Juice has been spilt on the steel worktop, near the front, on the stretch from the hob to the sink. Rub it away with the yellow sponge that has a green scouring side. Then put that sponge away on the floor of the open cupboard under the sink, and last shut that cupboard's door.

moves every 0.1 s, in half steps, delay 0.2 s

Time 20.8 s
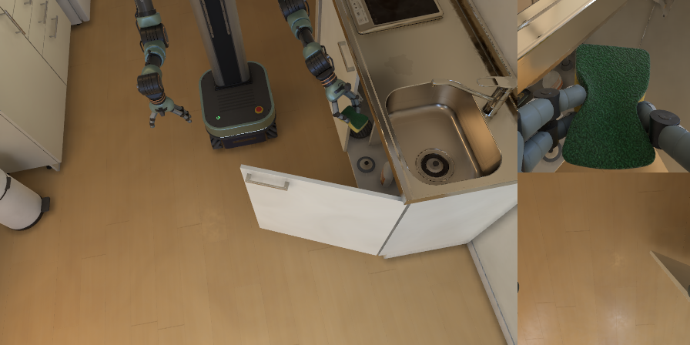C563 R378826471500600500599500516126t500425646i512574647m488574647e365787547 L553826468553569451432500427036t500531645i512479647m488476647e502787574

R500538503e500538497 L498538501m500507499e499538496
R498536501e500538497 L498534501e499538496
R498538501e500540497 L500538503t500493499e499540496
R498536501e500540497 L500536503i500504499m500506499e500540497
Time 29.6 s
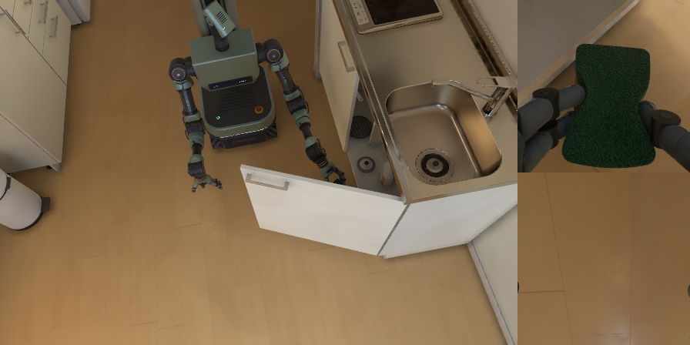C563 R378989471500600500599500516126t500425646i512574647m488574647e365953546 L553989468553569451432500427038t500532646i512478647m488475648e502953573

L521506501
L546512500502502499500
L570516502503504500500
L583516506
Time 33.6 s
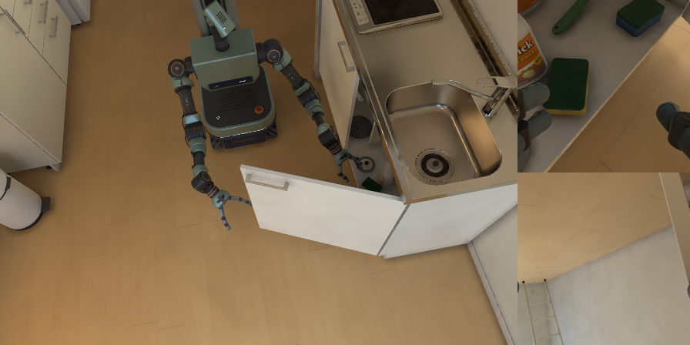C563 R430936411568550446566489574126t500425646i512574647m488573647e375924520 L569969476554566448431501428081t500549646i512451646m488452647e518948582

R550386456473510478500m500512497 L481394489493500495500
R555382460473512478500m500524494 L488398491493500495500
R554382462476514478500m500537491 L491396492492500493500
R549380465476516478500m500548490 L491394492492500493500
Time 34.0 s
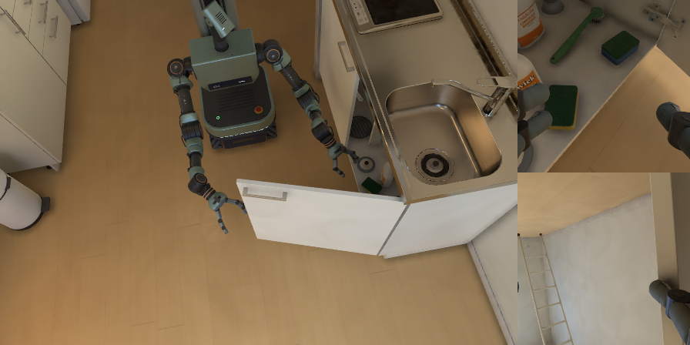C563 R431917401572528437566496575114t500425646i512574647m488539652e373915515 L563946473557561445430501429081t500549646i512451646m488452647e518946576

R539382469475518481500m500561487 L491394495492500493500
R534394479479516483500m500569484 L489396496495500494500
R539420505486508488500m500576478 L490396497495500494500
R547450534492498493500m500577475 L491394502492502493500
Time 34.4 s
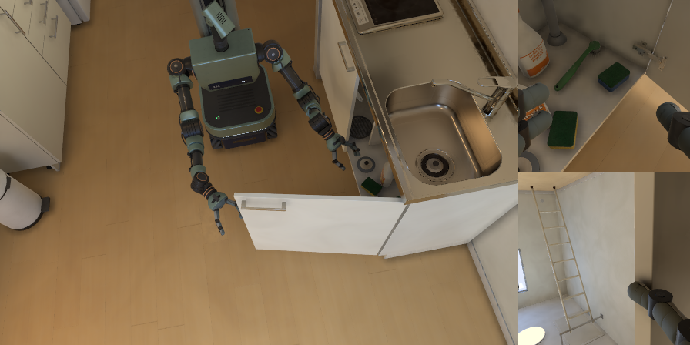C563 R433896392567507426574500567108t500425646i512574647m488527651e376905512 L561924471560555442430501428081t500549646i512451646m488452647e518940569

R555472554498490497500m500579472 L491396507492502493500
R563474565498484497500 L493396513494500495500
R573474570500478497500 L492398519492500496500
R581476571500474497500m500578472 L493404523492500496500
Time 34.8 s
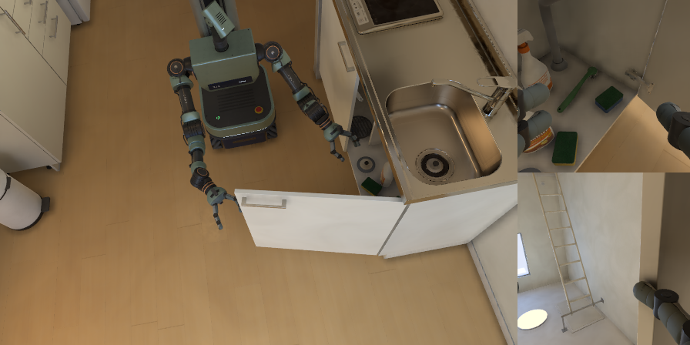C563 R433890397568501426574501568110t500425646i512574647m488531651e377911514 L558900471562549439430502429081t500549646i512451646m488452647e518933559

R591478574500472497500 L494414525494500495500
R504496502500500500500t500503500i500493500m500578476 L506510501501500502500
R493498478500510503500t500513500i500488500m500572483
Ri500489500m500556480
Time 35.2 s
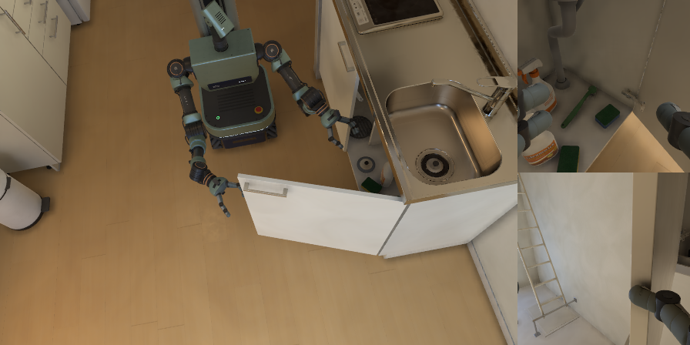C563 R437889411579499439561501579110t500425646i512574647m488531645e377920518 L555880475564544437429501429081t500549646i512451646m488452647e518924552

Ri500483503m500543481
R531502494i500476505m500539483 L500504497
R531502494i500473506m500533486 L499504496
R527502492i500466508m500528489
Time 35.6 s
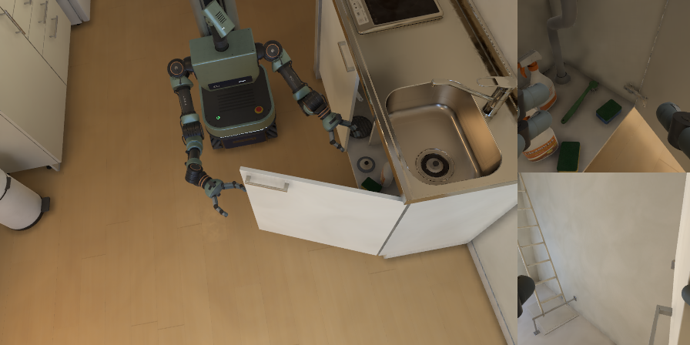C563 R433889409579499439561502579120t500438646i512580640m488569642e373919517 L557887474563546438430501429080t500549646i512451646m488452647e518926554

R526502495i500462508m500525491
R525502496i500459507m500522492 L502500503
R523502497i500458506m500522492
R523502497501512502500i500459504m500522493
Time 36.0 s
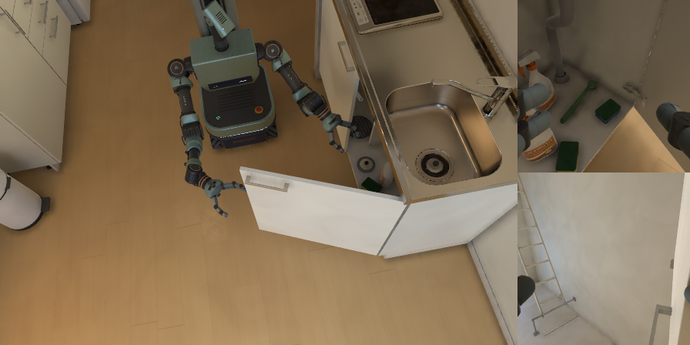C563 R433889408579499439561501579117t500438646i512576642m488568643e373919517 L557887474563547438430501429080t500549646i512451646m488452647e518926554

R520502497i500464502m500517495
R505502496i500492501m500483507 L500500500
R493500500i500518501m500475509 L496496498
Ri500525500m500478507 L494496499
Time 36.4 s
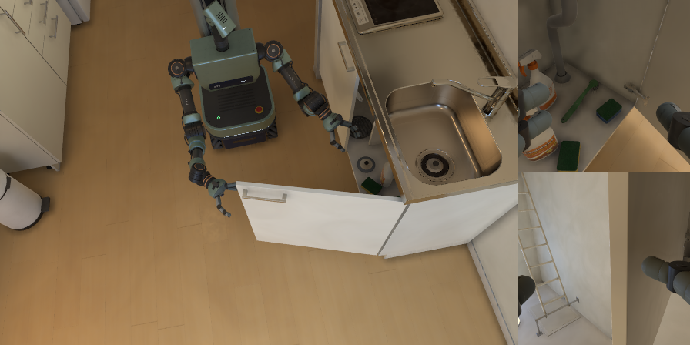C563 R436889408577500436564501577105t500438646i512535647m488587638e375919517 L558888474563547438430501429080t500549646i512451646m488452647e518926554

R497498502i500521499
Ri500511498
hold
R504498502m500499500 L502498503
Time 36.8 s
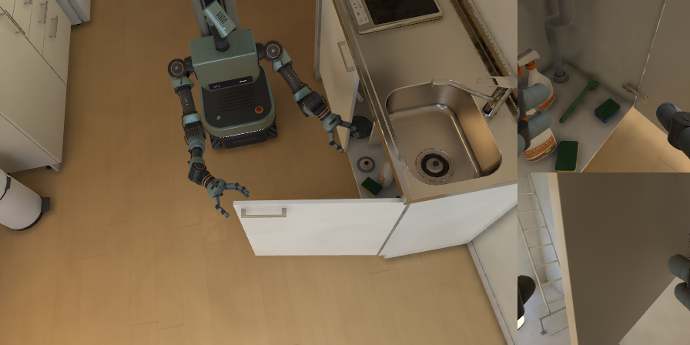C563 R435890408576500435565501576105t500438646i512558648m488562646e375920518 L557888474563547438429501429080t500549646i512451646m488452647e517927553

hold
hold
hold
hold
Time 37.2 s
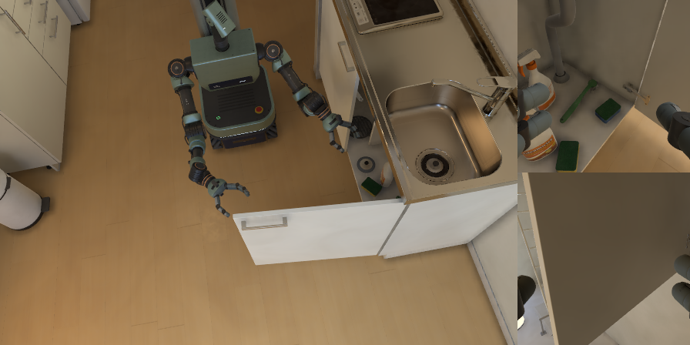C563 R435890408576500435565501576105t500438646i512561647m488561647e376920518 L557888474563547438430501429080t500549646i512451646m488452647e518927554

hold
hold
hold
R478496504500506500500 L504516495
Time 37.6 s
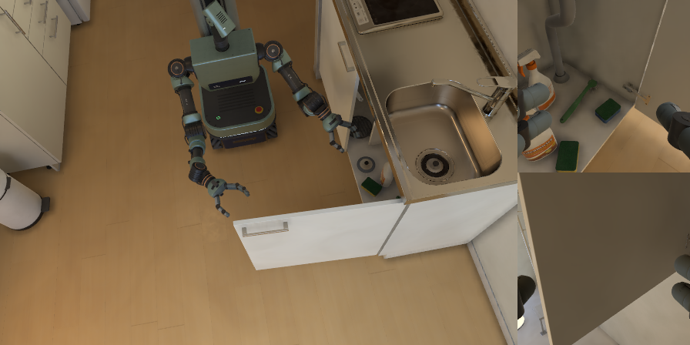C563 R435890408576500435565501576105t500438646i512561646m488561647e376920518 L557888474563547438430501429080t500549646i512451646m488452647e518927554

R455498510500514500500 L510538487497498500500
R437502513500520500500 L514560482497496500500
R425500515502524499500 L517574479499496498500
R420498514502526499500 L517586479499496498500
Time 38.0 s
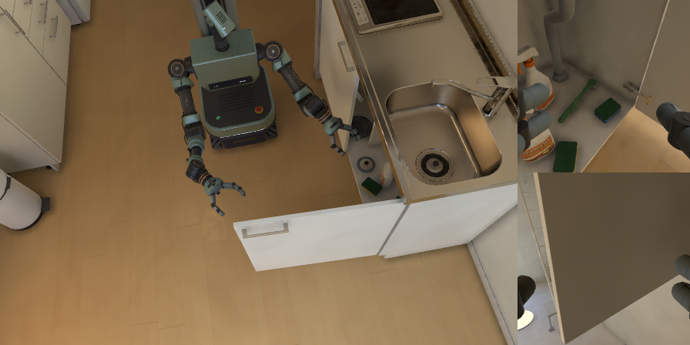C563 R429890409571500430570501571105t500438646i512561646m488561647e374923519 L559894472564546438430500428080t500549646i512451646m488452647e518929555

R418500515500526500500 L517598482
R421500516500526500500 L516602488500498500500
R428498515500524500500 L514598492
R440498511500520500500 L511600494
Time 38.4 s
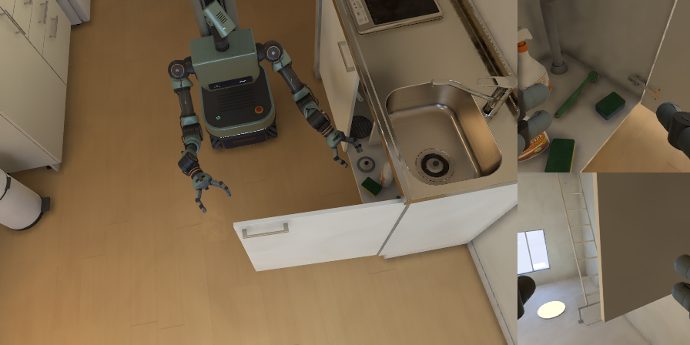C563 R411890412556501417583501556105t500438646i512561646m488561647e368933524 L563914468565546440432500427080t500549646i512451646m488452647e516937562

R458500507500514500500 L510600500499500498500
R478498504 L511596504
L509596505
L511592507500502500500
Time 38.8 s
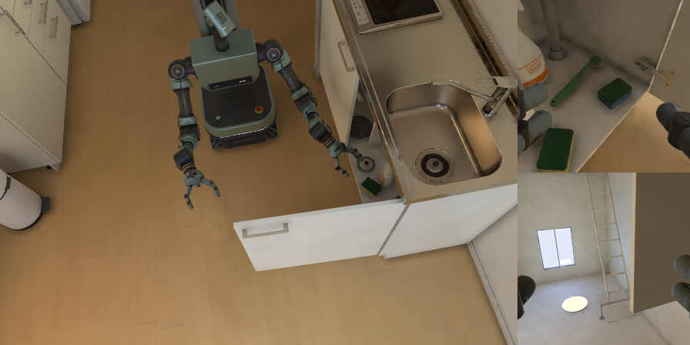C563 R399890414545501411589501545105t500438646i512561646m488561647e363938528 L565936467566545440432501426080t500549646i512451646m488452647e514945571

L513594510
L515588513500502500500
L517584512500502500500
L520580512501504502500
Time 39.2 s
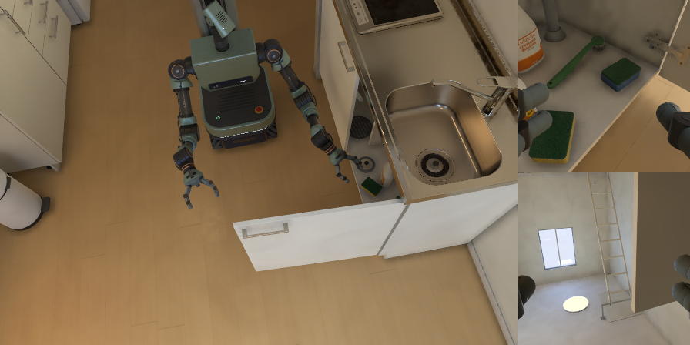C563 R399890414545501411589501545105t500438646i512561646m488561647e363938528 L568960469565545439432501427080t500549646i512451646m488452647e513950580

L525576513
L533572513
L539564511500502500500
L546552510
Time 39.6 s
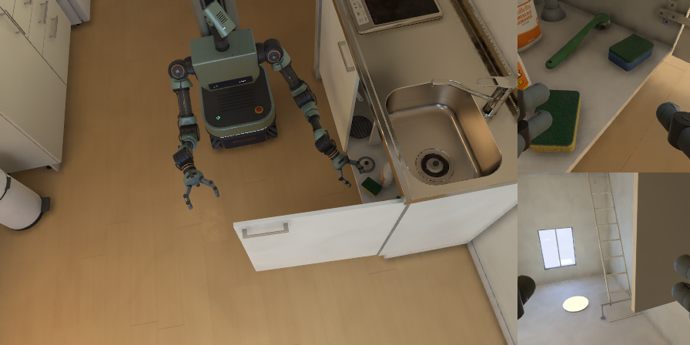C563 R399890414545501411589501545105t500438646i512561646m488561647e363938528 L573975471564546438430501428080t500549646i512451646m488452647e513951583

L553546510
L553540510
L554538514
L541528514500500503500
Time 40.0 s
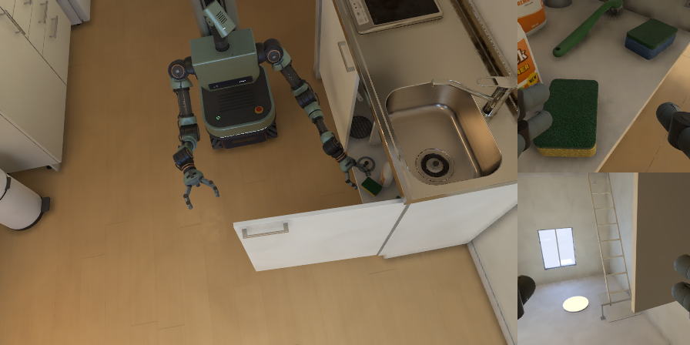C563 R399890414545501411589501545105t500438646i512561646m488561647e363938528 L584987473563546438430501429080t500549646i512451646m488452647e515950582

L529520511
L515508506
hold
hold
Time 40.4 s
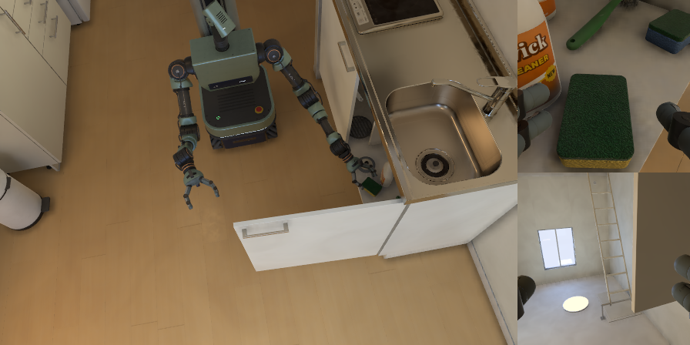C563 R399890414545501411589501545105t500438646i512561646m488561647e363938528 L592994475563547438430500429080t500549646i512451646m488452647e518947580

hold
hold
hold
R498496501
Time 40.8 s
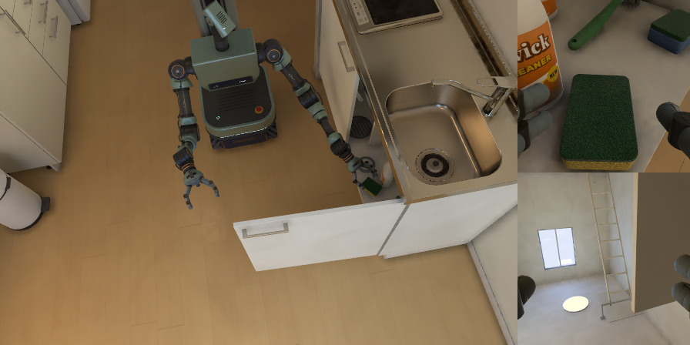C563 R399890414545501411589501545105t500438646i512561646m488561647e363938528 L592994475563547438430500429080t500549646i512451646m488452647e519947580

L499496498
hold
hold
hold
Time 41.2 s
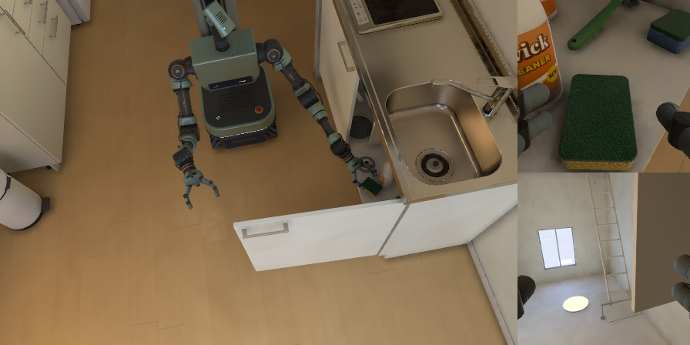C563 R399890414545501411589501545105t500438646i512561646m488561647e363938528 L592994475563547438430500429080t500549646i512451646m488452647e518947579

L497512510499498498500t500498500i500502500m500502500
L495524514t500494500i500505500m500505500
L496530511t500498500i500502500m500502500
L496528505500500500500t500494500i500505500m500505500
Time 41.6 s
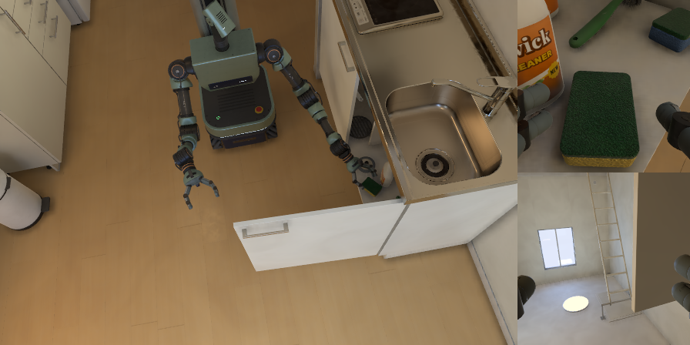C563 R399890414545501411589501545105t500438646i512561646m488561647e363938528 L592996477563547438430500428079t500549646i512452646m488453647e518947580

L497526502t500502500i500499500m500498500
L498522501m500498500
L501510502
hold
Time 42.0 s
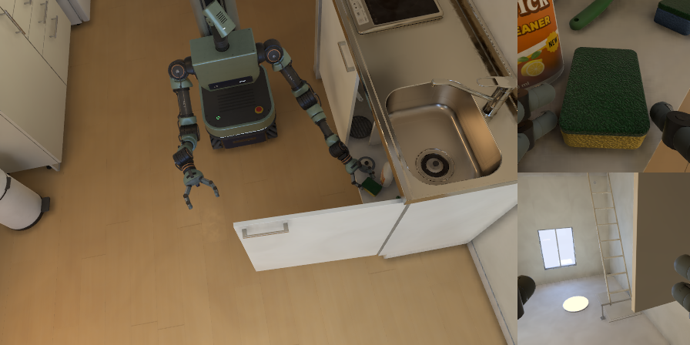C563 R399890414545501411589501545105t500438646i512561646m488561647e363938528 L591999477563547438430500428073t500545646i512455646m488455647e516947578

hold
L500496500
Lt500496500i500504500m500504500
Lt500488500i500512500m500512500
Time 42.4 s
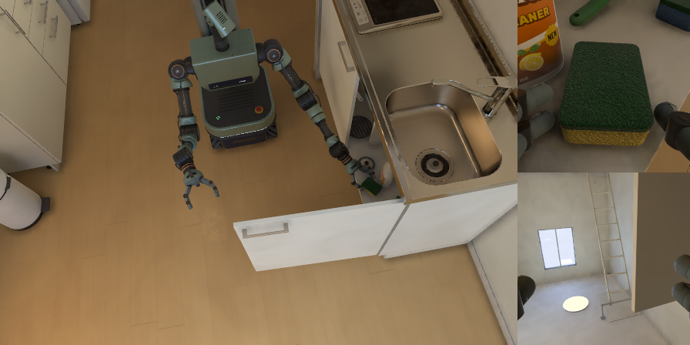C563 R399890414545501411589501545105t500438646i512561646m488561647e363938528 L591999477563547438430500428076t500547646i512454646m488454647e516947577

Li500512500m500512500
Lt500489500i500512500m500512500
Lt500488500i500512500m500512500
Lt500497500i500502500m500502500
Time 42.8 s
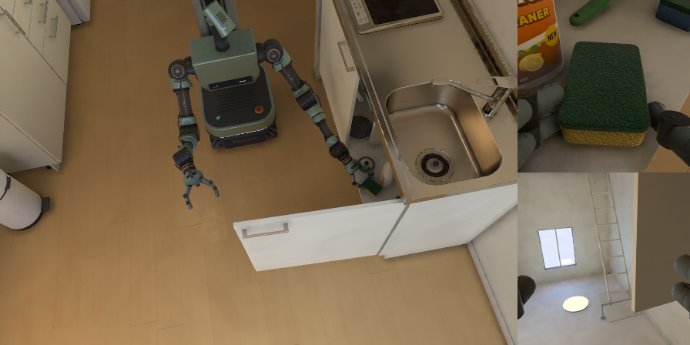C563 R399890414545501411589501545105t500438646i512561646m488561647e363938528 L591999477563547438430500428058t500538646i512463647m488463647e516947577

Lt500491498i500506499m500507499
Lt500486497i500510498m500511498
Lt500484496i500512498m500513497
Lt500486497i500510498m500512498
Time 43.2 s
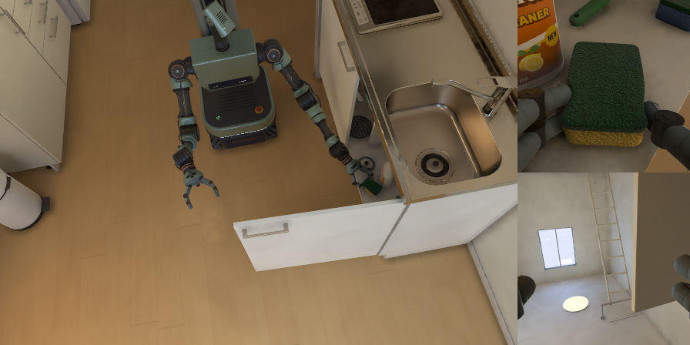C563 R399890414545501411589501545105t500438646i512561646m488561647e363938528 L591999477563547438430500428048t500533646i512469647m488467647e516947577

Lt500488497i500510498m500512498
Lt500489497i500509498
Lt500489497i500509498m500510498
Lt500491498i500507499
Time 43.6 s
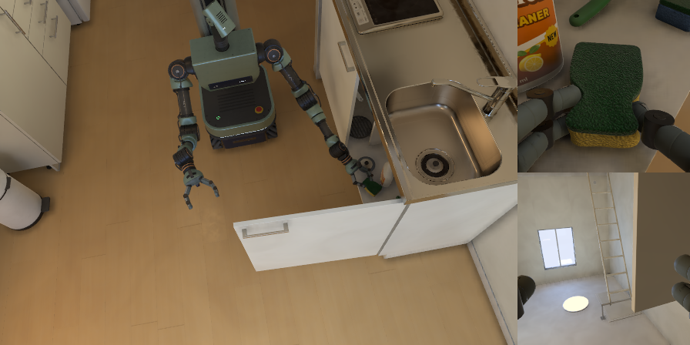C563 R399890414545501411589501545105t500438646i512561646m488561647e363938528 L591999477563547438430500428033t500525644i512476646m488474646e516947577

Lt500493499i500505500m500507499
Lt500496499i500503500m500505499
Lt500497500i500503500m500504500
Lt500497500i500502500m500504500
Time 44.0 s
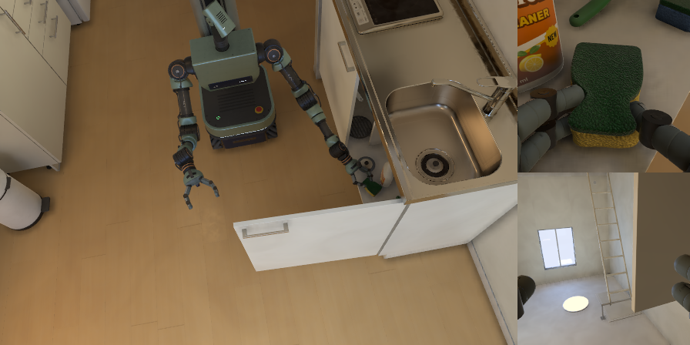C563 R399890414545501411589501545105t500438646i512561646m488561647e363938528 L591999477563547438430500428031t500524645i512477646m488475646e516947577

Lt500497500m500503500
Lt500497499i500502499
Lt500497499i500502499m500504499
L500496500t500497499m500504499
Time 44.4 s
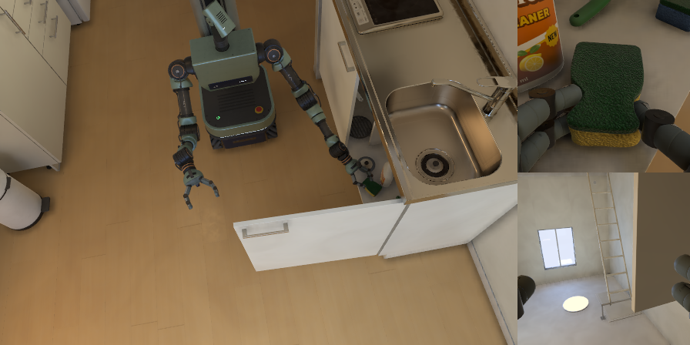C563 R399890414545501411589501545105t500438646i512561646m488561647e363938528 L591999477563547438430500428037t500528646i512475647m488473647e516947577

L500486500i500502500
L500474500t500495499i500504500m500505499
L500466500t500493498i500505499m500506498
L498464501t500492498m500507498
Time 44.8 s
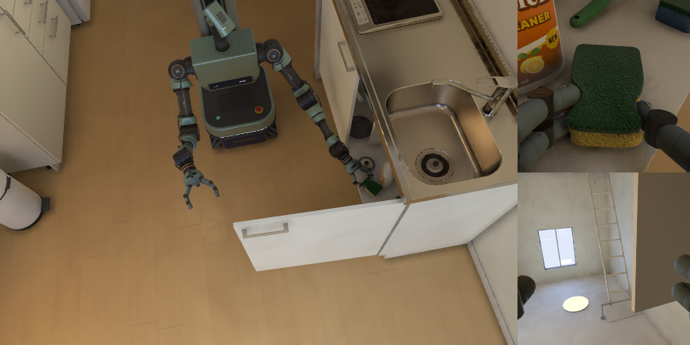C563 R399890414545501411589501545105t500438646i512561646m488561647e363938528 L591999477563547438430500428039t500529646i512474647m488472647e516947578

L498464501
L500470500t500493499m500505499
hold
L500492500t500494499
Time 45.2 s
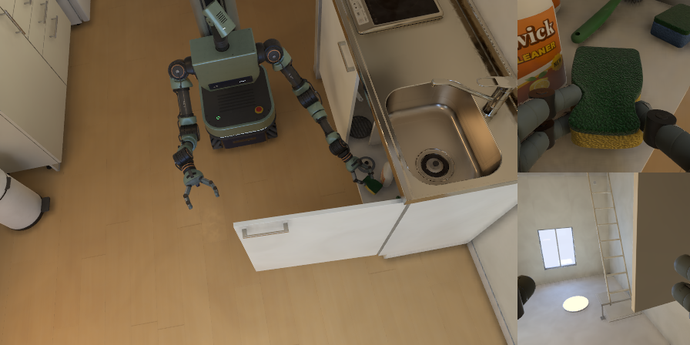C563 R399890414545501411589501545105t500438646i512561646m488561647e363938528 L591995477563547438430500428037t500528646i512475647m488473647e518948581

Lt500495499i500503499
Lm500504499
L497496502t500496499i500502499
L485488507t500497499
